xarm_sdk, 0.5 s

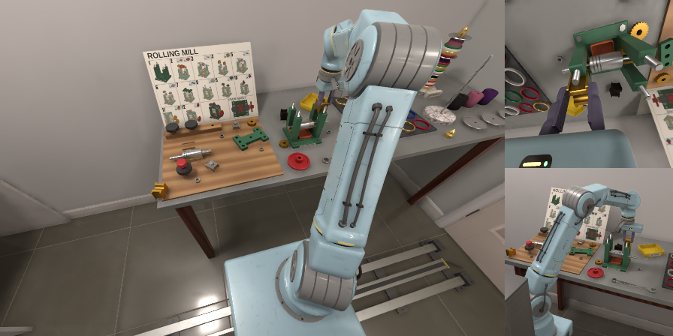R 552 -227 165, 0 0 -100, 0 100 0, 29. Base. Camera 14 166 556, 61 -16 -78, -25 -97 0
arm.set_servo_cartesian([551.5, -226.5, 165.0, 179.8, -0.1, 179.9])
arm.set_gripper_position(341)
base.move(0.0, 0.0, 0.0)

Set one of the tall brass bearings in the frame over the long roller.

arm.set_servo_cartesian([551.0, -226.4, 123.6, 179.8, -0.2, 179.9])
arm.set_gripper_position(12)
